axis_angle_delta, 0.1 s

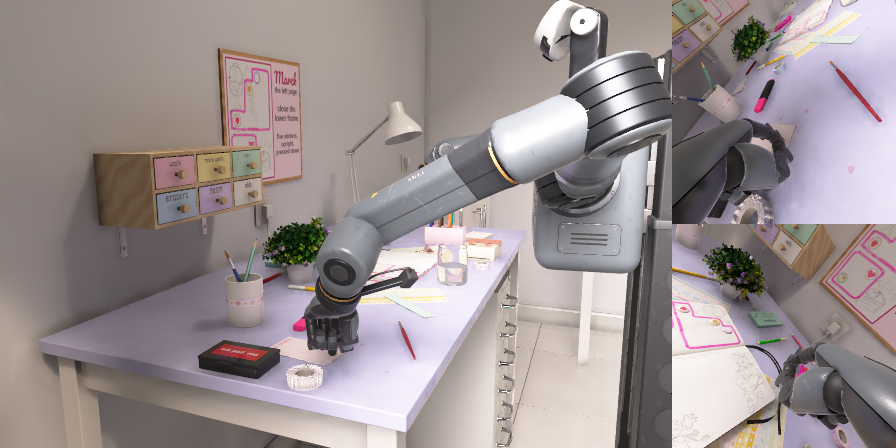R 477 -449 104, 9 4 -100, 92 37 10, 0, tips 35 77 95, 29 110 121, 6 40 65, -13 38 59. L 413 373 13, -1 2 -100, -61 79 2, 0, tips 36 -77 94, 29 -109 121, 6 -40 64, -13 -38 60. Base. Camera 156 1147 376, 31 -94 -17, -95 -31 -2

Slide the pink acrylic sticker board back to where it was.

right position: 0.1 0.0 0.0; rotation: -0.09 1.00 -0.04 0.1; thumb: 0.0 0.0 0.0; index: 0.0 0.0 0.0; middle: 0.0 0.0 0.0; ring: 0.0 0.0 0.0
left position: 2.6 -0.3 -0.4; rotation: 0.34 0.15 0.93 2.7; thumb: 0.0 0.0 0.0; index: -0.1 0.5 0.2; middle: 0.0 0.0 0.0; ring: 0.0 0.0 0.0
base: 0.0 0.0 0.0
